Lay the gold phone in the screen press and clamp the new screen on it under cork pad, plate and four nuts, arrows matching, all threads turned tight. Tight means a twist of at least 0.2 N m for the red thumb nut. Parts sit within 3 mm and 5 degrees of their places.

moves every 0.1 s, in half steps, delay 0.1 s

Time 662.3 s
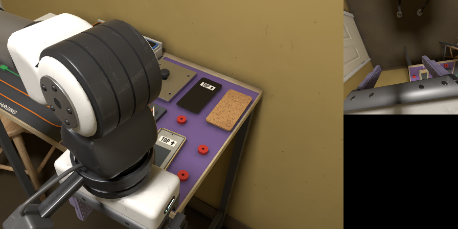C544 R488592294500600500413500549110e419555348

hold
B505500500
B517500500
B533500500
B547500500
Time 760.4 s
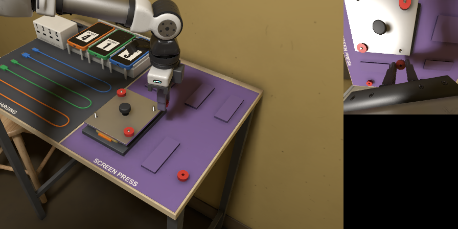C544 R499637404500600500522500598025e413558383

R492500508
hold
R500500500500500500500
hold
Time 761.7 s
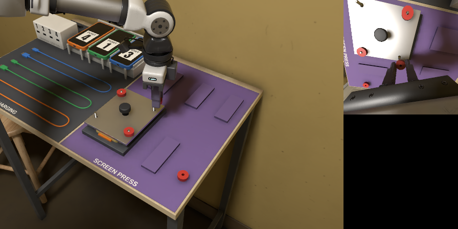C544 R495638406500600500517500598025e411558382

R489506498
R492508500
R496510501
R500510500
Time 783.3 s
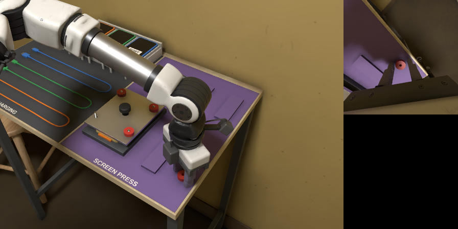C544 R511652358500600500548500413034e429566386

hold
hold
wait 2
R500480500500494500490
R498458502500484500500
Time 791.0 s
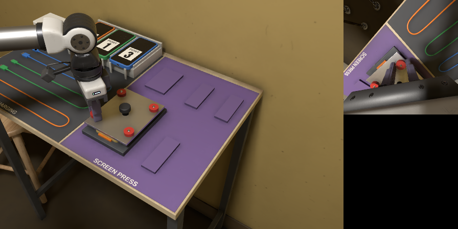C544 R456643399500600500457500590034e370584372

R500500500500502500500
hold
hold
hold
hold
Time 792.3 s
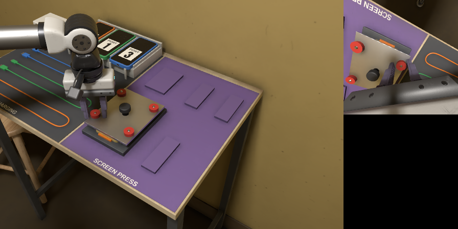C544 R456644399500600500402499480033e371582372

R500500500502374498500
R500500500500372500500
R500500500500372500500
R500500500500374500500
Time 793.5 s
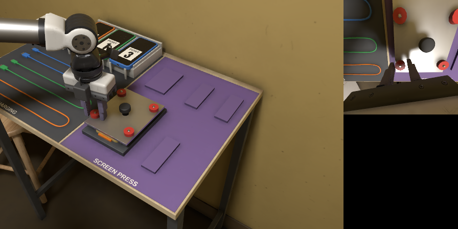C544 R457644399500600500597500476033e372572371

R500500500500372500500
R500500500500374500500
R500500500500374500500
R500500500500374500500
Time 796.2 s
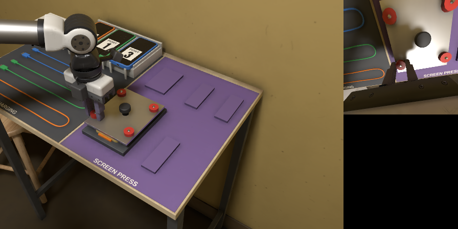C544 R456644399500600500579500439025e371574371

R504500499500626500500
R504500499500628500500
R504500499500628500500e501522504
R504500499500628500500
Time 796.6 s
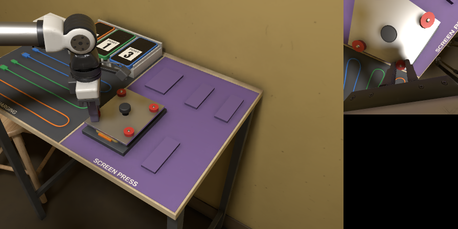C544 R456644399500600500501500400025e371577371

R504500499498628500500
R504500499498628500500
R503500497500626500500
R503500497500626500500e503520503
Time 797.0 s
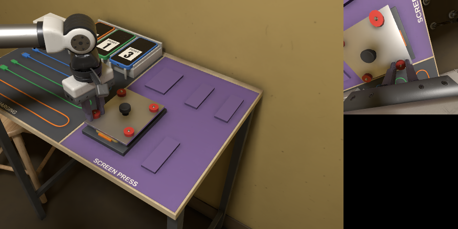C544 R456644399500600500422500437025e370580371

R503500497498628502500
R503498497498628502500
R503498497498628502500
R503498497498628500500
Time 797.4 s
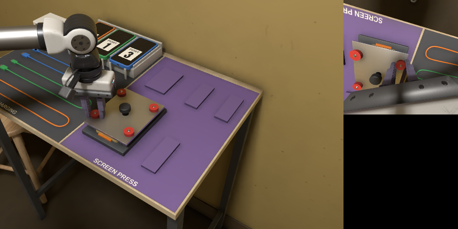C544 R456644399500600500402500521025e370583372

R502498498500628500500
R502498498500618500510
R502498498500578500508
R502498498500536500500
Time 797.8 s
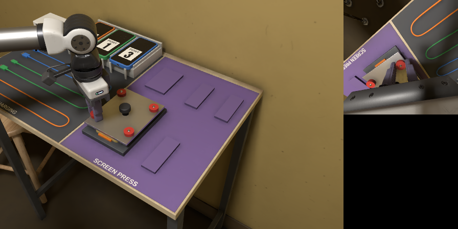C544 R456644399500600500445500583025e370585372

hold
hold
hold
hold
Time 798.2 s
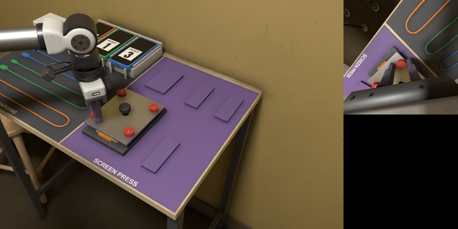C544 R457644399500600500459500591033e370585372

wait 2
R500500500500450500500e502504502
R500500500500400500500
R500500500500376500500
R500500500500374500500
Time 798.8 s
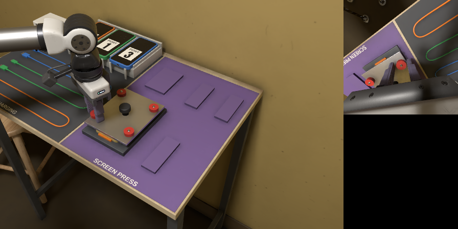C544 R457644399500600500431500572033e370585372

R500500500500374500500
R500500500500374500500
R500500500500374498500
R500500500500372498500
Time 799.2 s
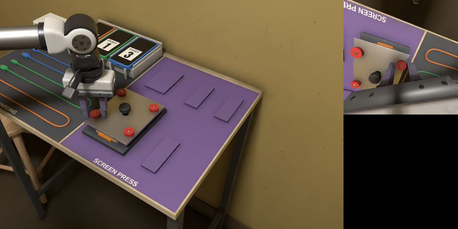C544 R456644399500600500400500492033e371583372

R500500500500372500500
R500500500500374500500
R500500500502374500500
R500500500502374500500
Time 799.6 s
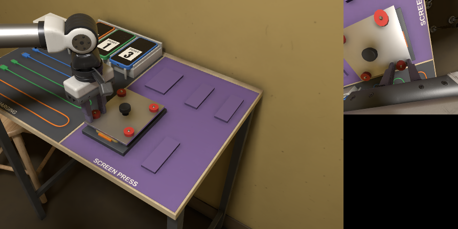C544 R457644399500600500444500417033e371580372

R500500500500374500500
R500500500500374498500
R500500500500374498500
R500500500502374500500
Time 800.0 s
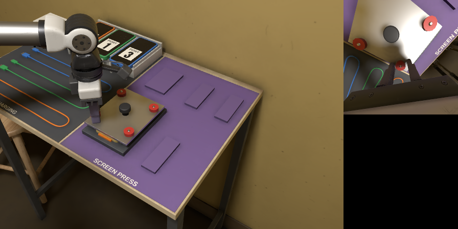C544 R457644399500600500530500405033e371576371

R500500500500374500500
R500500500500374500500
R500498500500372500500e502486498
R500498500502372500500
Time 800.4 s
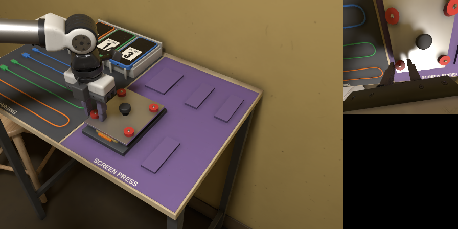C544 R457644399500600500593500464033e372572371

R500500500502374500500
R500500500500374500500
R500500500500374498500
R500500502502374498500
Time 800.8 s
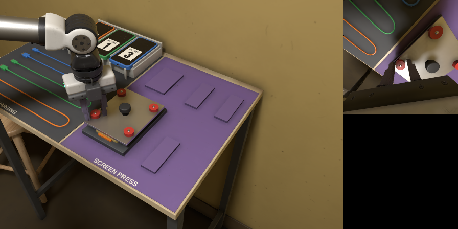C544 R456644399500600500586500550033e373568370

R498500500500374500500
R500500500500382500485
R500500500500420500500
R500500500500466500500
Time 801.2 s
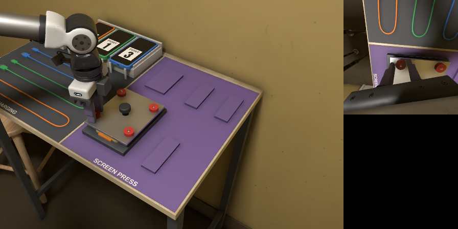C544 R456644399500600500516500599033e374562369

R500500500500492500500
hold
hold
hold
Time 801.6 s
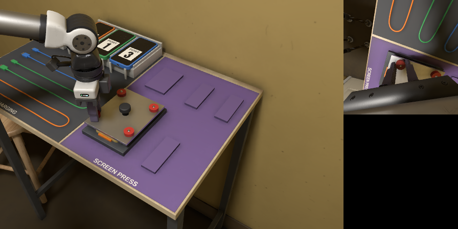C544 R456644399500600500501500600025e375561369

R500500500500500500490
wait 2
R500500500500550500500
R500500500500600500500
R500500500500624500500e489534505
R500500500498624500500
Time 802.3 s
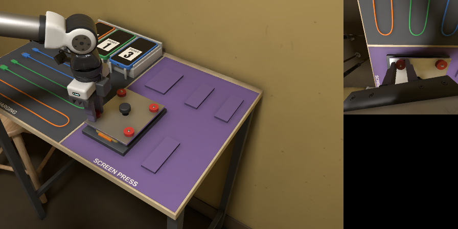C544 R456644399500600500544500590025e374563369

R500500500498626502500
R500500500500626502500
R502500500500626500500
R502500500500626500500e497528505
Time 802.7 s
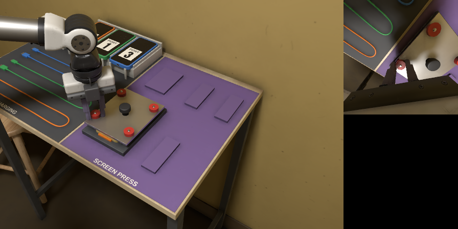C544 R456644399500600500597500523025e372569370

R502500502500626502500
R502500502500626502500
R502500502500626502500
R502500502500626500500
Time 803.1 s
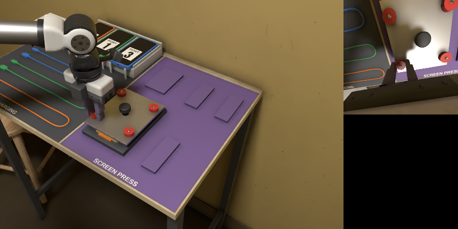C544 R456644399500600500579500439025e371574371

R504500499500626500500e501520504
R504500499500626500500
R504500499500626500500
R504500499500626500500
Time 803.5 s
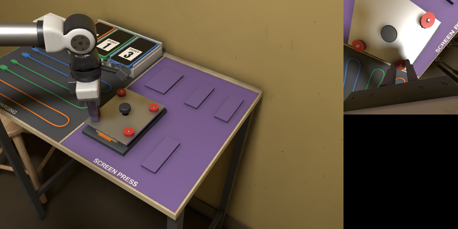C544 R456644399500600500502500400025e371577371

R504500499498626500500e501520504
R504500499498626500500
R503500497498626500500
R503500497498626500500
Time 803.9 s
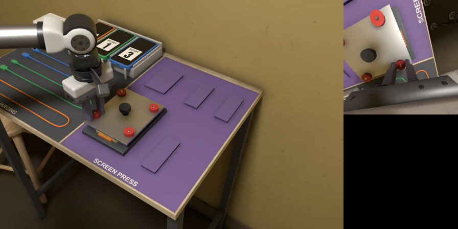C544 R456644399500600500431500427025e370581371

R503500497498626502500
R503500497498626502500
R503498497498626500500
R503498497498626500500e503516503
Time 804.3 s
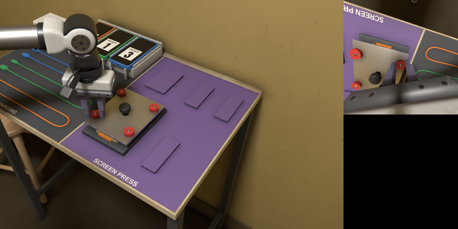C544 R456644399500600500402500519025e370583372

R502498498500626500500
R502498498500618500510
R502498498500580500508
R502498498500536500500
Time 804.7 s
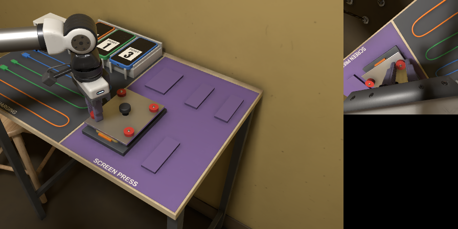C544 R456644399500600500448500586025e370585372

hold
hold
hold
hold
hold
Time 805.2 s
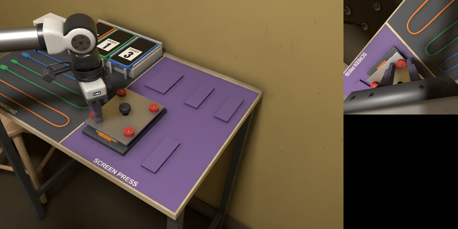C544 R457644399500600500455500589033e370586372

hold
R500500500500454500500
R500500500500408500500
R500500500500384500500
R500500500500382500500
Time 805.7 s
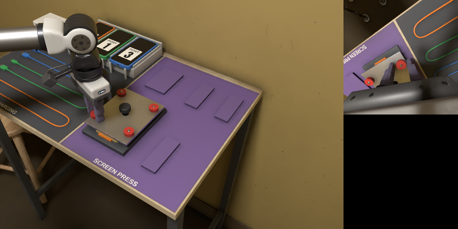C544 R456644399500600500430500572033e370585372

R500500500500382500500
R500500500500382500500
R500500500500382500500e500496500
R500500500502382498500
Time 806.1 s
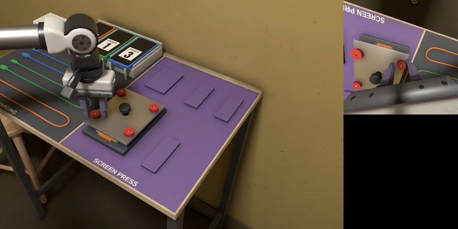C544 R456644399500600500400500496033e371582372

R500500500502382498500
R500500500500382500500
R500500500500384500500
R500500500500384500500
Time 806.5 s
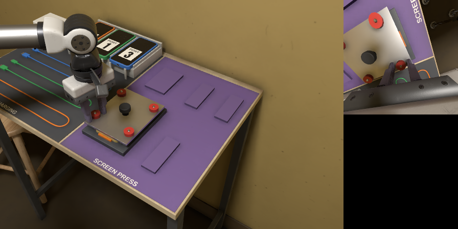C544 R456644399500600500436500423033e371581372

R500500500500382498500
R500500500500388498477
R500500500500426500500
R500500500500468500500
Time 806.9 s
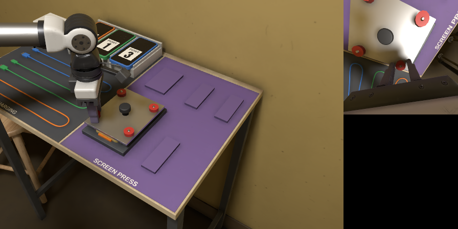C544 R457644399500600500512500401033e371578371

hold
hold
hold
hold
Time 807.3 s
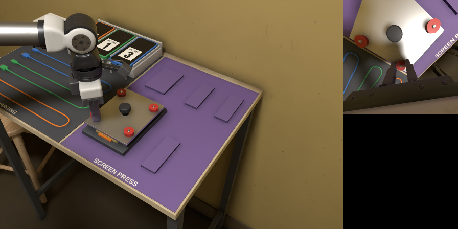C544 R457644399500600500526500403025e371577371

hold
R500500498500546500500
R500500498500592500500
R500500498500614502500
R500500498500616502500e498520502
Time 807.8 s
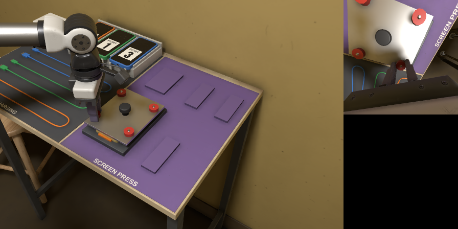C544 R457644399500600500486500401025e371578371

R500500500500616500500
R500500500500614500500
R500500500500614500500
R500500500500616500500
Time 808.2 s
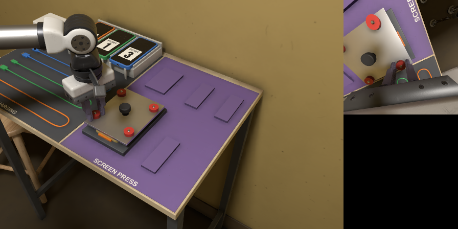C544 R456644399500600500418500442025e370581372

R502500500500616502500
R502500502500610502500
R502500502500586500500
R502500502500556500500
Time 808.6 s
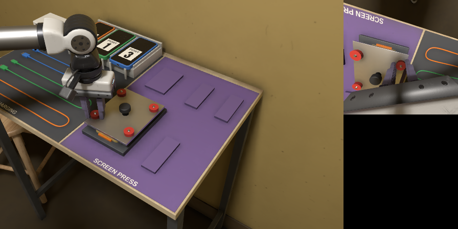C544 R456644399500600500401500517024e370583372

R502500502500528500500
R502500500500512500500
hold
hold
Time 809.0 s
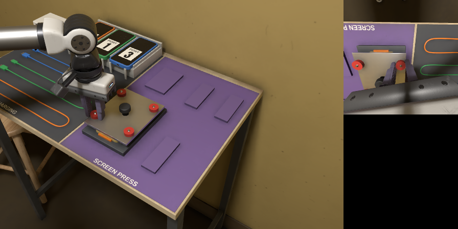C544 R456644399500600500406500534024e370583372

R504500499500512500500e500510502
R504500499500524500500
R504500499500534500500
R504500499500536500500
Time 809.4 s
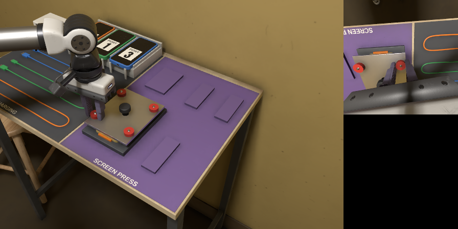C544 R456644399500600500410500543024e370584372

R504500499500526500500
hold
hold
R500500500500500500500
